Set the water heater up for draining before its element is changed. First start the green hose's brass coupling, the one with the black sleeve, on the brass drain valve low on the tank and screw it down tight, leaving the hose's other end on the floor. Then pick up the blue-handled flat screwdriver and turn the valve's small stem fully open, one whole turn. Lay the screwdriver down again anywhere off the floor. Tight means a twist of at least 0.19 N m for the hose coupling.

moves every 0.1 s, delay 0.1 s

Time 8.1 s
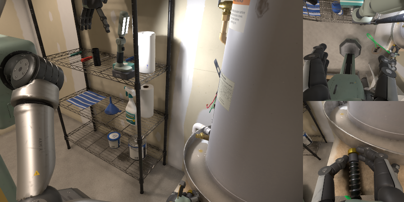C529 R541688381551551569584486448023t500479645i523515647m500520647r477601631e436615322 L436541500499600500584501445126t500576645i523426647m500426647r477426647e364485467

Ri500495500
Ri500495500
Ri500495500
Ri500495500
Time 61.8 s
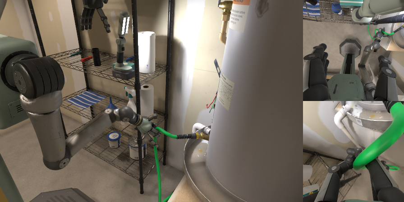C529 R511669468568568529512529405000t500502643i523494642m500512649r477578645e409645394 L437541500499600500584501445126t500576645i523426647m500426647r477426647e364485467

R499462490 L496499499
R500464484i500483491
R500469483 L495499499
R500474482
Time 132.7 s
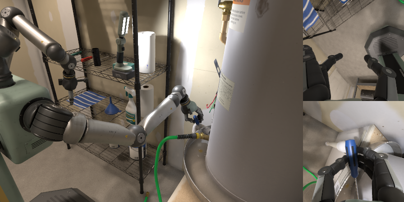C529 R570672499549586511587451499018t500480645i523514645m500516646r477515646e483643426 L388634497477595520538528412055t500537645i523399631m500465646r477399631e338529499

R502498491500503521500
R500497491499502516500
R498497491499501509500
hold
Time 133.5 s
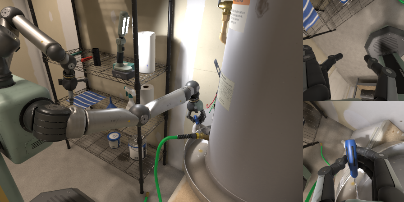C529 R571672499523597511597477495018t500479645i523514645m500516646r477514646e487623435 L387634497477595520538528412055t500537645i523399631m500465646r477399631e338529499

R497499495498499489500
R496500497498498486500
R496499497498498484500
R496499497498498483500
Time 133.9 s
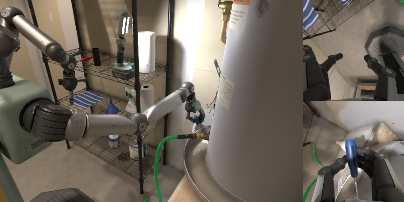C529 R571672499537592510593463497018t500480645i523514645m500516646r477515646e484635432 L388634496477595520538528412055t500537645i523399631m500465646r477399631e338529499

R496499497498498484500 L499499499
R496500499499497484500
R496500499499497484500 L499499500
R496499499499497483500
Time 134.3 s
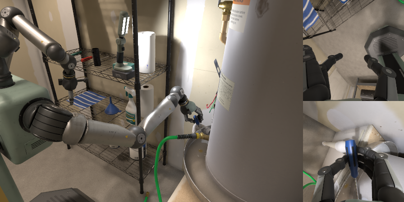C529 R570672500559580510580441500018t500480645i523514645m500516646r477515646e483646422 L388634496477595520538528412055t500537645i523399631m500465646r477399631e338529499

R496499499499497483500
R495499499499497484500
R495498500500498483500
R496498499500498482500 L499500499
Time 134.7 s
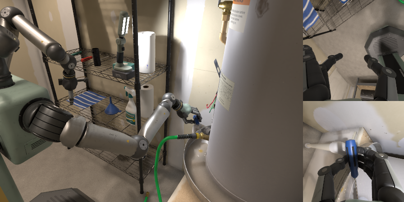C529 R570672500576563513563423504018t500480644i523514645m500516646r477515646e487649411 L388634496477595520538528412055t500537645i523399631m500465646r477399631e338529499

R497499498500497482500
R496500498499497483500
R496499498500498483500
R497499499500498482500
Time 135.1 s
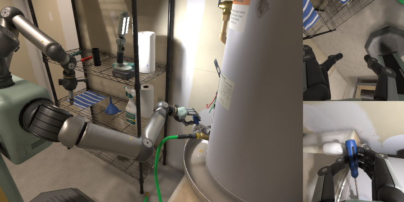C529 R569672499589542516541409505018t500480644i523514645m500516646r477515646e492644403 L388634496477595520538528412055t500537645i523399631m500465646r477399631e338529499

R498501499499499482500m500484494r500486493
R498501499499499483500
R497501499499499483500
R498499499499500488500
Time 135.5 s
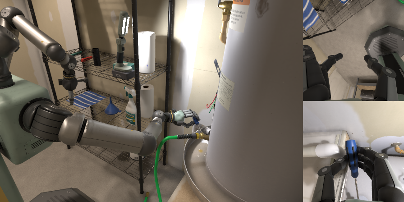C529 R569672499597517519516402506018t500480644i523514645m500516646r477515646e494638406 L388634496477595520538528412055t500537645i523399631m500465646r477399631e339529499

R498498499
hold
hold
hold
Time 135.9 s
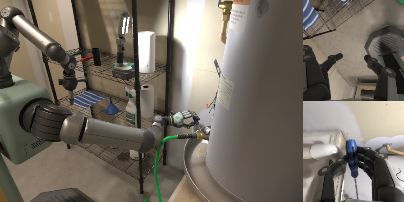C529 R569672499598507520506400506018t500480644i523514645m500516646r477515646e494638410 L388634496477595520538528412055t500537645i523399631m500465646r477399631e339529499

R498499497
R498499495
R498498493499501505500
R499497493499502512500
R500495493500504516500 L498499499
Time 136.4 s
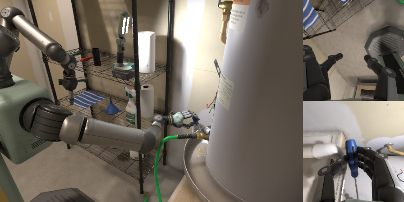C529 R568672499597512521511401507018t500480644i523514645m500516646r477515646e494638408 L388634497477595520538528412055t500537645i523399631m500465646r477399631e338529499

R500496493499504517500
R501496491499504517500 L499499499
R502496491499504517500
R503497491498505517500t500529485r500487494
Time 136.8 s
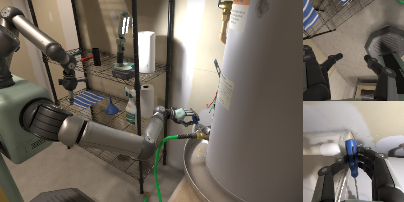C529 R568671499592535518535406505018t500480644i523514645m500516646r477515646e494641402 L388634497477595520538528412055t500537645i523399631m500465646r477399631e338529499

R503497490498505517500
R503497490498505518500
R503498490498505517500
R503499489498504512500
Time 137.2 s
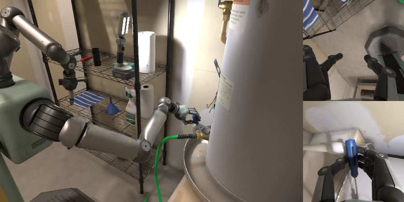C529 R569671499581557515557418504018t500480645i523514645m500516646r477515646e489648405 L388634497477595520538528412055t500537645i523399631m500465646r477399631e338529499

hold
R500499490
hold
R501498490499502502500
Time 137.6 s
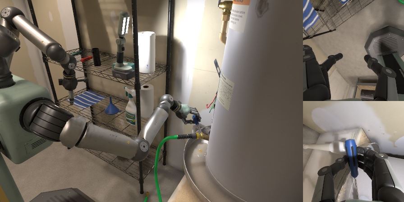C529 R569672499577562514562422504018t500480645i523514645m500516646r477515646e487649409 L388634497477595520538528412055t500537645i523399631m500465646r477399631e338529499

R503498490498503508500
R505498490498504515500
R504498490498505520500
R503498490499505521500
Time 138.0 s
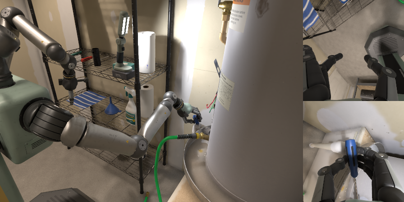C529 R570672499569572512572431502019t500479645i523514645m500516646r477514646e485649413 L388634497477595520538528412055t500537645i523399631m500465646r477399631e338529499

R503498490499504521500
R503498490499504521500
R502498490499504521500
R502498491499503521500
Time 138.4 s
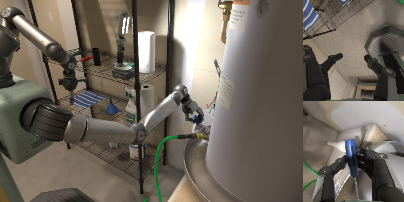C529 R571672499546588510589454498019t500479645i523514645m500516646r477514645e483642427 L388634497477595520538528412055t500537645i523399631m500465646r477399631e338529499

R503497491499503521500
R506485496501502517500
R500495492499502514500
R493503490
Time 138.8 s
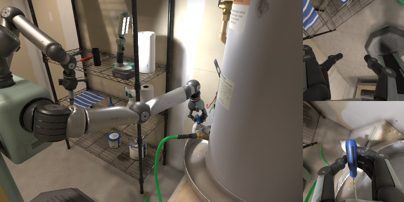C529 R573670499523597511597477493019t500479645i523514645m500515646r477513645e488620436 L388634496477595520538528412055t500537645i523399631m500465646r477399631e338529499

hold
R495500491 L499499499
hold
hold
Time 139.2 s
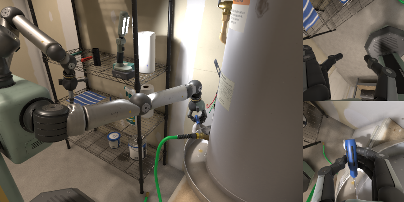C529 R572672499520598509598481494019t500479645i523514645m500516646r477514645e489610437 L388634497477595520538528412055t500537645i523399631m500465646r477399631e338529499

hold
R495499494499499496500
R494499495498498488500
R492502495498497484500
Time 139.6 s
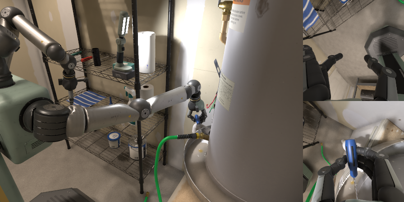C529 R572672499525596509597475494018t500479645i523514645m500516646r477514645e488617436 L388634496477595520538528412055t500537645i523399631m500465646r477399631e338529499

R493500497498497483500
R493500497498497483500
R494500497498497483500
R494501498499497482500
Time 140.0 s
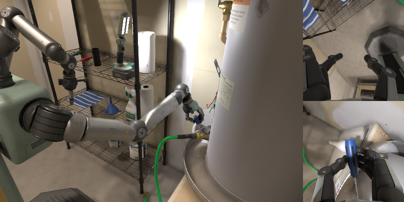C529 R570672499549586509587451499018t500480645i523514645m500516646r477514646e484639428 L388634496477595520538528412055t500537645i523399631m500465646r477399631e338529499

R495500498499497483500
R494500498499497482500
R494499498499497482500
R494500499499497482500
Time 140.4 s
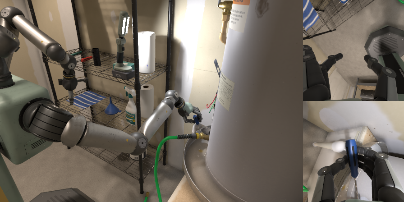C529 R570672499570571511571429503018t500480644i523515645m500516646r477515646e485648416 L388634496477595520538528412055t500537645i523399631m500465646r477399631e338529499

R495499499500497482500
R495499499500497482500
R495499499500497482500
R495500499500497482500
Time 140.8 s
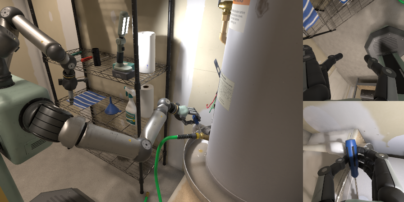C529 R569672499586550515549413505018t500480644i523515645m500516646r477515646e490646405 L388634496477595520538528412055t500537645i523399631m500465646r477399631e338529499

R496501499500498481500
R496501499499499481500t500528486m500483493
R497501499499499482500
R497501499499498482500
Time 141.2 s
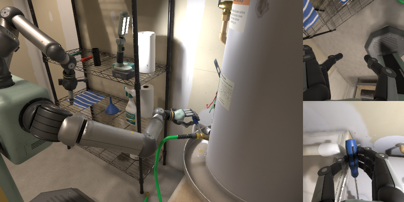C529 R568672499595524519524403506018t500480644i523515645m500516646r477515646e495639403 L388634496477595520538528412055t500537645i523399631m500465646r477399631e338529499

R497501499499499482500
R497500499500500487500
Ri500485494r500486493
hold
